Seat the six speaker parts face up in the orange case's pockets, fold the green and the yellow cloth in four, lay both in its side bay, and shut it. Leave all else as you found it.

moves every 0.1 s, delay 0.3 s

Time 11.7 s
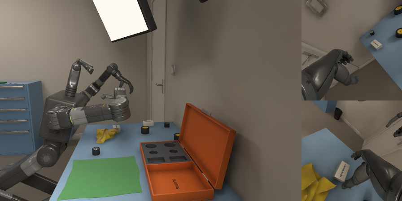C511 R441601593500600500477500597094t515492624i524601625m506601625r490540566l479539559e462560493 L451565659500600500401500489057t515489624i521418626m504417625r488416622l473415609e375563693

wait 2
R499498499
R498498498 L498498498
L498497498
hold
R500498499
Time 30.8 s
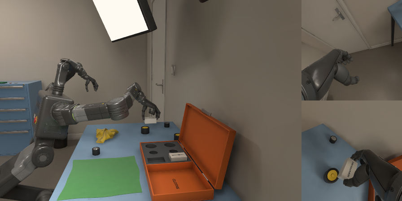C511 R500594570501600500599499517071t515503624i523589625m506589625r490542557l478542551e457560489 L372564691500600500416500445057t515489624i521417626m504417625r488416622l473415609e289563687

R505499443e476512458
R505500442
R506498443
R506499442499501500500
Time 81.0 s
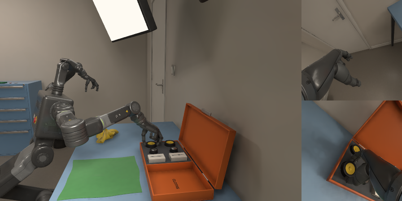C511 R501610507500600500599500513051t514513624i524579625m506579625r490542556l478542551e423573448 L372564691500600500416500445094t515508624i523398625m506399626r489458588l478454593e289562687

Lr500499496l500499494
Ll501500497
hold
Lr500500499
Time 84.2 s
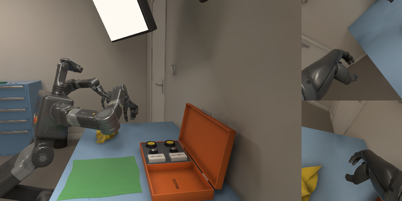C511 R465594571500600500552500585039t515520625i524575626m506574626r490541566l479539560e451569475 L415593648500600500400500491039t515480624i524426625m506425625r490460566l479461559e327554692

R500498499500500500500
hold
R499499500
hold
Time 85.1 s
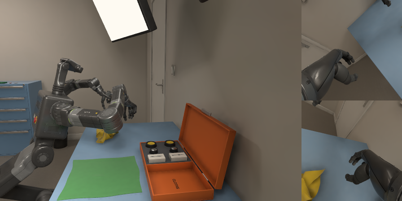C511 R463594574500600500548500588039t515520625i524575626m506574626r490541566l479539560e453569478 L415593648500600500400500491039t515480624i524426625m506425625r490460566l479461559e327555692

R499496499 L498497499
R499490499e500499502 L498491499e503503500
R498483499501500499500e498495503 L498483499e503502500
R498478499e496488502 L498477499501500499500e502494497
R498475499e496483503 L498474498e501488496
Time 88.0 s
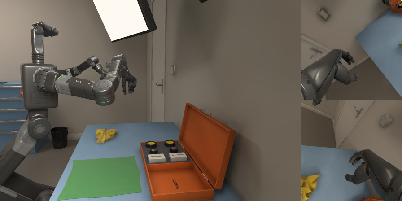C511 R463551574500600500548500588039t515520625i524575626m506574626r490541566l479539560e445537483 L415550648500600500400500491039t515480624i524426625m506425625r490460566l479461559e327531683

B496479487
L501498496501500501500 B494470482
B492463477
B490456473
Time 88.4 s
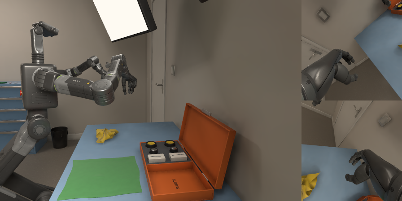C511 R465551568500600499550501587039t515520625i524575626m506574626r490541566l479539560e446537476 L418551643501600499400501493039t515480624i524426625m506425625r490460566l479461559e332531678

L500498498 B489451470
B488446467
B487441464
B487439462
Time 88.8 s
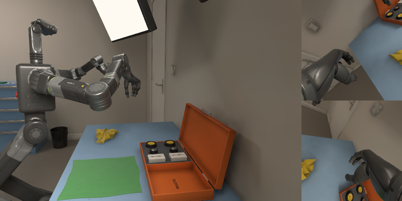C511 R472551543500600500556500583039t515520625i524575626m506574626r490541566l479539560e446537457 L430550620500600500400500500039t515480624i524426625m506425625r490460566l479461559e344531666

B486436460
B485437461
B485437461
B486438462
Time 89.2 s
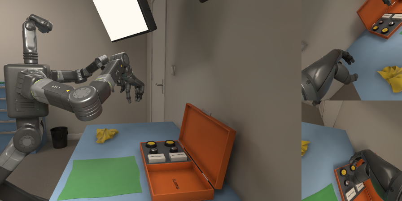C511 R479551496500600500566500575039t515520625i524575626m506574626r490541566l479539560e442537411 L448550579500600500401500512039t515480624i524426625m506425625r490460566l479461559e370531632

B487441463
B488446466
B489451470
B490456473
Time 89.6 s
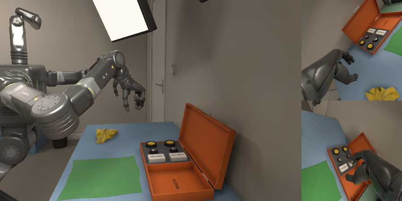C511 R481551458500600500573500568039t515520625i524575626m506574626r490541566l479539560e436537382 L458550543500600500403500523039t515480624i524426625m506425625r490460566l479461559e384531608

B492463477
B494471482
B496478487
B498487492
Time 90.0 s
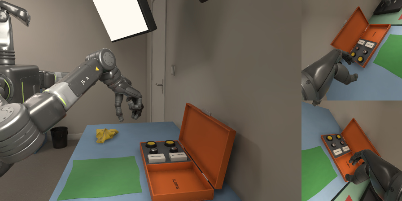C511 R479551425500600500579500561039t515520625i524575626m506574626r490541566l479539560e427537352 L464550511500600500405500531039t515480624i524426625m506425625r490460566l479461559e396531581

hold
hold
hold
hold
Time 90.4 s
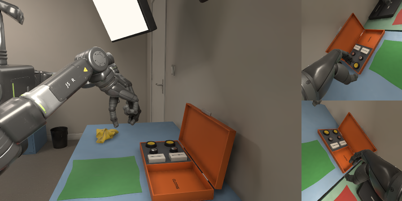C511 R477551412500600500581500558039t515520625i524575626m506574626r490541566l479539560e422537338 L466550499500600500406500535039t515480624i524426625m506425625r490460566l479461559e401531569

hold
hold
hold
hold
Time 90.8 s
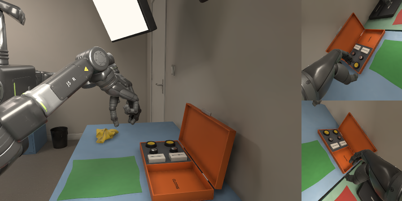C511 R477551413500600500581500559039t515520625i524575626m506574626r490541566l479539560e422537338 L466550500500600500406500535039t515480624i524426625m506425625r490460566l479461559e402531569

R498501501 L498501500
R493513503500503500500 L493514496500496500500
R487528504500507500500 L488528492500492500500
R482539506500510500500 L484540489500490500500
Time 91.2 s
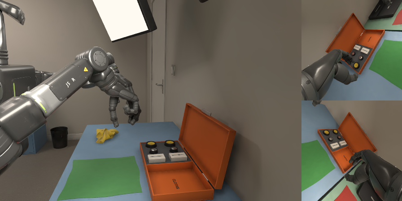C511 R477551412500600500581500559039t515520625i524575626m506574626r490541566l479539560e422537338 L466550499500600500406500535039t515480624i524426625m506425625r490460566l479461559e402531569

R480544507500511500500 L482545487500488500500
R479548508500511500500 L481548486500487500500
R479548508500511499500 L482547486500488499500
R478548508500511499500 L481548486500488500500
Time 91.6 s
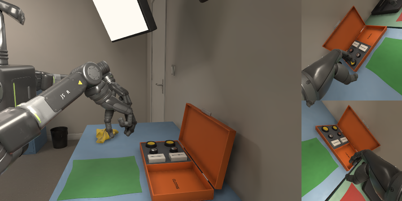C511 R471566415500600500588500547039t515520625i524575626m506574626r490541566l479539560e418544336 L460566495500600500402500521039t515480624i524426625m506425625r490460566l479461559e400538569

R479547508500511500500 L481548486500488500500e503526489
R479547507500511500500 L481548486500487500500
R480547507500511500500 L482547487501488500500
R482544507500510500500e494524509 L484545488501489500500
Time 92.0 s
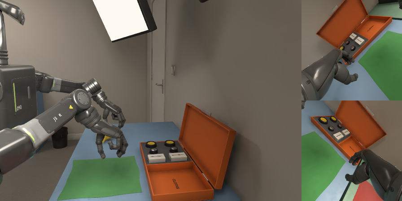C511 R463585418500600500594500534039t515520625i524575626m506574626r490541566l479539560e415551336 L453584490500600500400500505039t515480624i524426625m506425625r490460566l479461559e401547566

R485541506500509500500e494521509 L486541490500490500500
R490534503 L491534494500493500500
R493528502499502500500 L495529497
R497523501 L497523499
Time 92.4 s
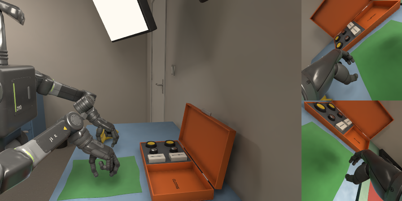C511 R455606422500600500598500518039t515520625i524575626m506574626r490541566l479539560e412564340 L445606485500600500401500486039t515480624i524426625m506425625r490460566l479461559e401562559

R499519501 L498519500
R499511500 L499511500e498502500
L500504500
hold
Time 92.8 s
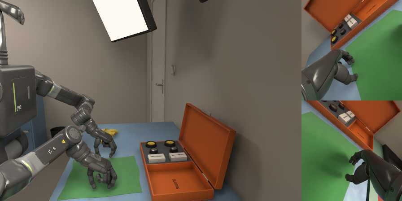C511 R454616422500600500599500516039t515520625i524575626m506574626r490541566l479539560e409568341 L443616484500600500401500484039t515480624i524426625m506425625r490460566l479461559e399567557

R500499500
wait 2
R500499501
hold
R500499501
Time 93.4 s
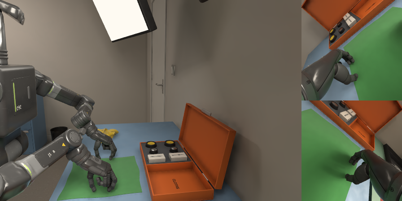C511 R454618422500600500599500516039t515520625i524575626m506574626r490541566l479539560e409569341 L444618484500600500401500484039t515480624i524426625m506425625r490460566l479461559e398567557

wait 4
R500501500 L500501500
R500502500
R499502500 L499502500
Rt500507500i500494500m500494500 Lt500495500i500505500m500504500
hold
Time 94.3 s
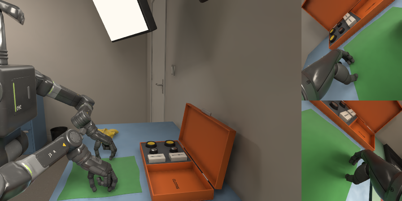C511 R454619422500600500599500516039t515520625i524575626m506574626r490541566l479539560e409569342 L444619484500600500401500484039t515480624i524426625m506425625r490460566l479461559e398568557

R500501500i500494500m500494500 Lm500504500
Rt500506500i500494500m500494500 L499501501t500496500i500505500m500504500
R500502500i500494500m500494500 Li500505500m500504500
Rt500506500i500494500m500494500 L500502500t500497500i500505500m500504500
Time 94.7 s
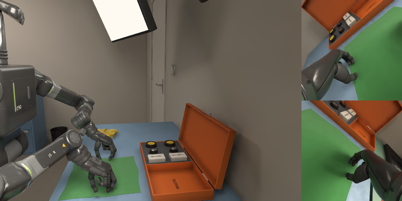C511 R454619422500600500599500516028t515525625i524569626m506568626r490541566l479539560e408569342 L444619484500600500401500484031t515476624i524430625m506429625r490460566l479461559e398568557

Rt500506500i500494500m500494500 L500502500t500496500i500505500m500504500
R500501500t500506500i500494500m500494500 Li500505500m500504500
Rt500506500i500494500m500494500 Lt500496500i500505500m500504500
Rt500507499i500493499m500494499 L499501500t500496500i500505500m500504500
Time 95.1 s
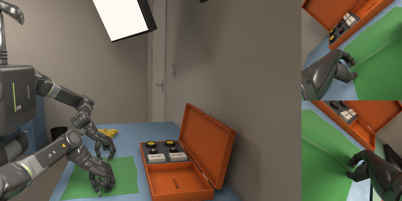C511 R454619423500600500599500516016t515531625i524562626m506561626r490541566l479539560e409569342 L444619484500600500401500484023t515473624i524435625m506434625r490460566l479461559e398568557

R500502500t500507499i500493499m500494499 Lt500496500i500505500m500504500
Rt500506500i500494500m500495500 Lt500496500i500505500m500504500
Rt500505500i499495500m500495500 Lt500496500i500505500m500504500
Rt500507500i499494499m500495500 Lt500496500i500505500m500504500
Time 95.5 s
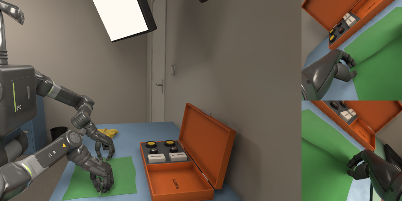C511 R454619422500600500599500516003t515537625i524555625m506555625r490541566l479539560e409569342 L444619484500600500401500484014t515469624i524441625m506438625r490460566l479461559e398568557

Rt500505499i499496499m500498499 Lt500495500i500505500m500504500
Rt501509497i499495498m499496498r500500498l500500498 L500502500t500495500i500505500m500504500
R499502500t501510497i498494498m499495498r500500497 Lt500495500i500506499m500504500
Rl501500497 Lt500494499m500504500
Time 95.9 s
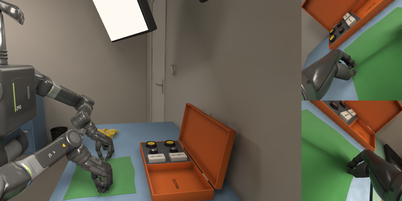C511 R454619423500600500599500516000t515538626i525551626m507552627r490541566l479539560e409569342 L444619484500600500401500484004t515464625i524447626m506444625r490460566l479461559e398568557

Rr500500497 L500501501t500496499m500505500
Rm500496498l500500498 Lt500498499m500505500
Rr500501498l500501498 Lm500506500
Lt501493498i498505498m500501498
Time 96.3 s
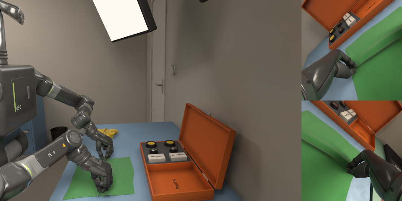C511 R454619423500600500599500516000t515538626i524550626m506551626r490541563l479539557e409569342 L444619484500600500401500484000t515463625i525450626m506448626r490460566l479461559e398568557

Lt501490497m500501498r500499498l500500498
Lr500500497
Lt501491498l501500497
Lr500500497
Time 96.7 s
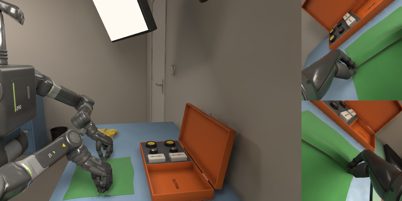C511 R454619423500600500599500516000t515538626i524550626m506551626r490541561l479540555e409569342 L444619484500600500401500484000t515465625i525451625m506449625r490460566l479461559e398568557

Ll500499498
hold
Lr499499499
R500495500 L500495501
R500484500 L500484501
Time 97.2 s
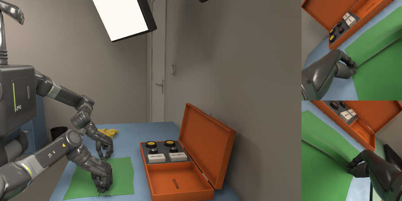C511 R454619423500600500599500516000t515538626i524550626m506551626r490541561l479540555e409569342 L444619484500600500401500484000t515463625i525450626m506448625r490460561l478460555e398568557

R499472500 L499472500
R496466499 L497466500
R493462499500500503500 L494463499499501502500e510485502
R489461498499500508500 L491461498498501507500e512482501
R485461498498501511500 L487461498498501511500e513482499
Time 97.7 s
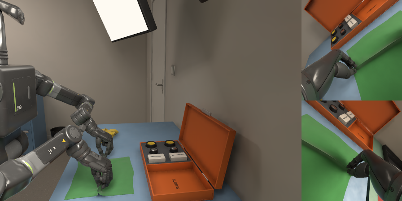C511 R454613423500600500599500516000t515538626i524550626m506552626r490541561l479540555e410568342 L444613484500600500401500484000t515463625i525450625m506448625r490459561l478460555e399566557

R482462497497501513500 L484462497498501513500e514480498
R480463497497501514500 L482463497498501514500e516472500
R479462497497501514500e519476506 L481462497497501514500e516462502
R481467497497501513500e518470503 L482466497497501512500e513461504
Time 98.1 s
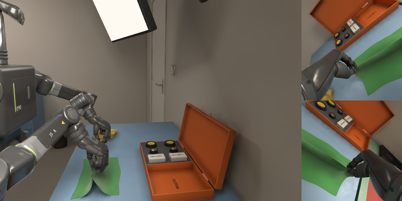C511 R449597422491600499598509515000t515538626i524550626m506551626r490541561l479540555e415562342 L439597483491600498402491485000t515462625i525450625m506449625r490459561l478460555e404559557

R484472497498501510500e514470501 L485472498498501510500e509466503
R489481499499500507500e509479501 L490481499499500508500e505477502
R494491500499500504500 Le502489501
R498498500
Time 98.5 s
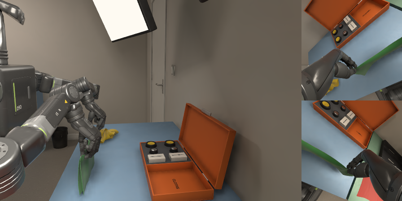C511 R440582420472596496595528513000t515538626i524550626m506551626r490541561l479540555e422552344 L431582482473596496405473487000t515462625i525451625m506449625r490459561l478460555e410545558

hold
R500499500 L499499500
hold
hold
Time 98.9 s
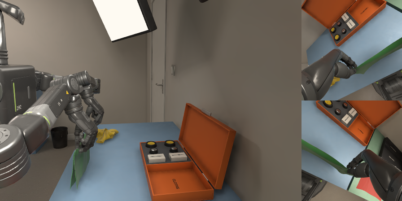C511 R437577420466594495593534513000t515538626i524550626m506551626r490541561l479540555e424547344 L429577482466594495407466487000t515462625i525451625m506449625r490459561l478460555e411539558

hold
hold
hold
hold
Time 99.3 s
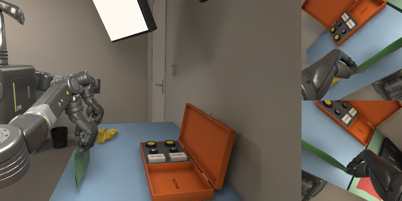C511 R437577420466594495593534513000t515538626i524550626m506551626r490541561l479540555e424547344 L429577482466594495407466487000t515462625i525451625m506449625r490459561l478460555e411539558

hold
hold
hold
hold
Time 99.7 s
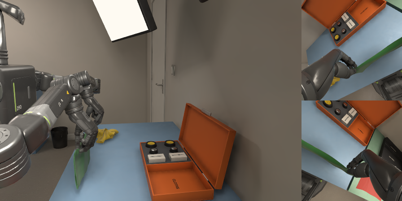C511 R437577420466594495593534513000t515538626i524550626m506551626r490541561l479540555e424547344 L429577482466594495407466487000t515462625i525451625m506449625r490459561l478460555e411539558

hold
hold
hold
hold
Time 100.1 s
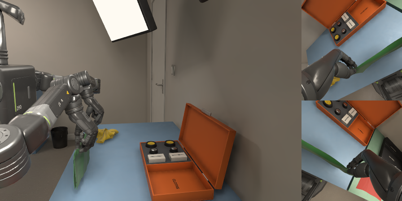C511 R437577420466594495593534513000t515538626i524550626m506551626r490541561l479540555e424547344 L429577482466594495407466487000t515462625i525451625m506449625r490459561l478460555e411539558

hold
hold
hold
R505511502e499496497 L505511501e498496504
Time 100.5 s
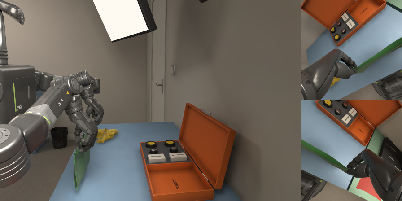C511 R437577420466594495593534513000t515538626i524550626m506551626r490541561l479540555e424547344 L429577482466594495407466487000t515462625i525451625m506449625r490459561l478460555e411539558

R513522503e498498496 L513522503e496498505
R524524504 L524524505e497504503
R533521506 L533522506e499508500
R537521507 L537521507e500508499
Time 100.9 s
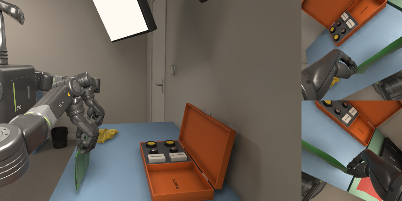C511 R439581420466594495593535513000t515538626i524550626m506551626r490541561l479540555e424546344 L430580482466594495407466487000t515462625i525451625m506449625r490459561l478460555e411538558

R537522507 L537523507
R534525506 L534525507
R531528506 L531528506e501518493
R527529505500500500500e502516513 L527529505499500500500
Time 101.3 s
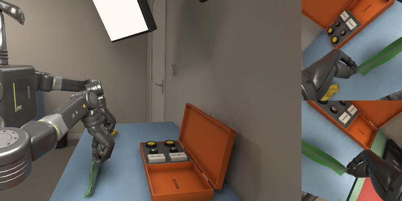C511 R455592423465594495593535513000t515538626i524550626m506551626r490541561l479540555e426550347 L446592484466594495407465487000t515462625i525451625m506449625r490459561l478460555e411542558

R525530505500500502500 L525530505499500502500
R522531505500500503500 L523531505499500503500
R520530504499500503500 L520531504499500504500
R516526503499500503500 L516527503499500504500
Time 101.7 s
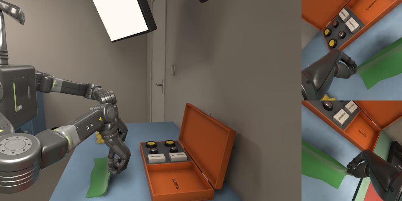C511 R466603424464593495592536513000t515538626i524550626m506551626r490541561l479540555e427554351 L458602486465593495407464487000t515462625i525451625m506449625r490459561l478460555e412547555

R512521503500500503500 L512521502499500503500t500493498
R506512502t500504498i500501500m500501499r500500501l500499501 L506511501t500497499i499499500m500497500r500500501l501501501
Rt500494499i500510501m500510499r500499503l500499503 L501503501t500506499i500489501m500489500r500501503l500500502
Rt500488498i500513499m500516499r500499505l500499504 Lt500512499i500484501m500484500r501502503l500500502
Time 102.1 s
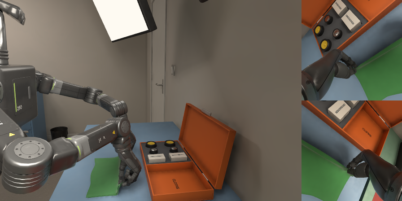C511 R475616425458591494590542513000t515538626i524550626m506551626r490541561l479540555e429560359 L466616487458591494410458488000t515463625i525451625m506449625r490459561l478460555e414553549

R499499500t501486499i501518500r500499503l500499503 Lt500513500i500483501m500486501r500501503l500500502
Rt500491499i500513499m500508500r499500502l500500502 Lt500508500i499490499m500492500r500500502
Rt500496500i500508499m500503500 Ll500500501
Lr500499501l500500501
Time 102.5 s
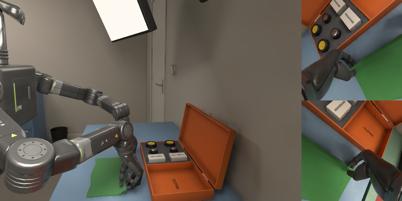C511 R475617425458591495590542513019t515529624i524561626m507565625r491540565l479539559e429560359 L467617487458591494410458488022t515472624i525436626m506434625r490461564l478460557e414554548

hold
Lr500500501
R499496500 L500497500l501501501
R500485500 L500486500
R501472501 L501473500
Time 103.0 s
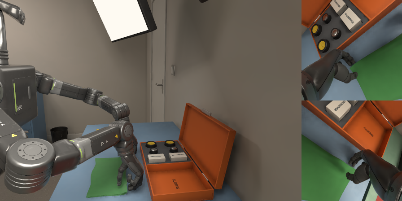C511 R476617425458591495590542513029t515525624i524569625m507568625r490540566l478539560e429560359 L467617487458591494410458488028t515475624i524432625m506431625r490460565l478460559e414554548

R501464501 L500464500e505481503
R501462501500499500500t500497500i500503500m500504500 L499462500500501500500t500503500i500496500m500497500
R500471502501495498500t500491500i500509500m500509500 L495470498500506498500t500509500i500491500m500491500
R499481503503490496500t500486500i500514500m500514500 L491481496499511495500t500514500i500486500m500486500
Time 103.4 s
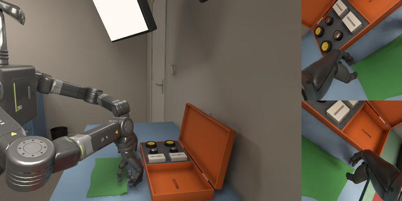C511 R476611426458591495590542513029t515525624i524569625m507568625r490540566l478539560e430558359 L467612487458591494410458488028t515475624i524432625m506431625r490460566l479461560e414551549

R497490503504486495500 L488489495498515493500t500512500
R497492503505483494500 L486493495497516493500
R497494503505482494500e495497488 L484495494497517493500
R498495502505483493500e495496488 L484495494497517492500
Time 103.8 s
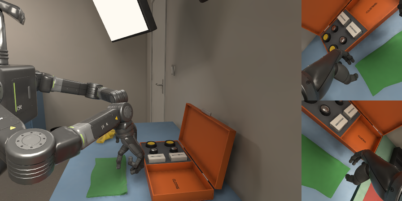C511 R476600426462592493590539520045t515517624i524577625m507577625r490540566l478539560e431554357 L466600486461592496408461496044t515483624i524423625m506423625r490460566l479461560e415545552

R497495503505483493500 L484495494497517492500
R497495502505483494500 L484495494498517492500
R497495502506483494500 L484495494498518492500
R497495503506483493500 L484496495497517493500
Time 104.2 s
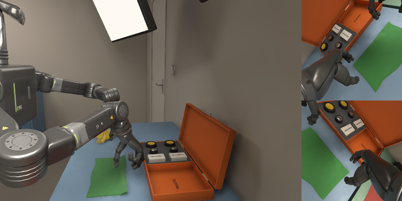C511 R476597427474596491584527547058t515511624i524583625m507583625r490540566l478539560e428552352 L459597484473596501406474523058t515490624i524417625m506417625r490460566l479461560e409546559

R497495503505482493500 L484495495497517493500
R497495503505482494500 L484495494497517492500
R497495502505483494500 L484495494497517492500
R497495502505484494500 L485496495497517493500e488497510
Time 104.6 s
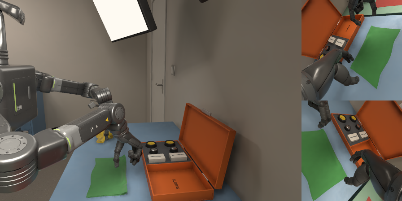C511 R476596429486599493571515569058t515510624i524583625m507583625r490540566l478539560e425553348 L453596482484599503413485547058t515490624i524417625m506417625r490460566l479461560e403546564

R497496502505486494500 L487496496498515494500
R498497501504489495500 L489496497498511495500
R499498500502494498500 L493498498499506497500
hold
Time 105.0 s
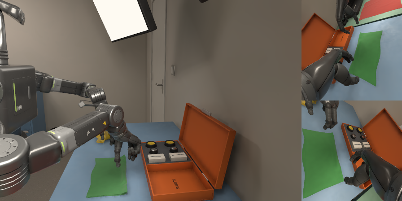C511 R475594430495600497555505584058t515510624i524583625m507583625r490540566l478539560e423553346 L448594480495600501425495566058t515490624i524417625m506417625r490460566l479461560e400546567

hold
R499499500500500500500
R498499501500499500500 L499500498500501500500
R496503507500494500500 L498503492500505500500
